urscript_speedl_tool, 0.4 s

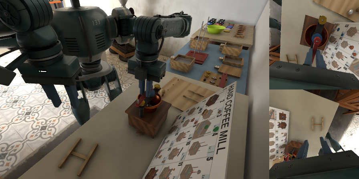R -181 240 255, -1 100 0, -100 -1 9, 40. L 33 303 372, 0 100 1, 85 0 -53, 13. Base. Camera 512, -1 62 79, 100 2 0

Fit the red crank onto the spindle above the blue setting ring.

speedl(in_tool([0.000, 0.000, 0.000, 0.00, 0.00, 0.00]), a=5) # right
rq_move(163) # right
speedl(in_tool([0.005, -0.002, 0.005, 0.00, 0.00, 0.00]), a=5) # left
rq_move(254) # left
set_base([0.000, 0.000, 0.000])
